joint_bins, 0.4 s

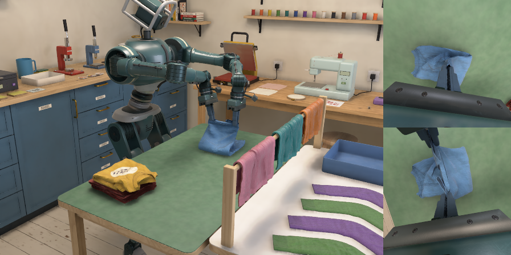R joints 91 0 -105 102 -110 85 104, 385 59 922, 32 -9 -94, -1 -100 9, 3. L joints 83 22 -93 80 87 -79 -120, 516 61 918, 1 -9 -100, 2 -100 9, 4. Torso joints 420. Base. Camera 1342 -1572 1534, -52 79 -33, 83 55 0

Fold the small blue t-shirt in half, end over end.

127 124 127 123 129 129 127 1 127 131 129 129 128 130 126 0 128 128 128 128
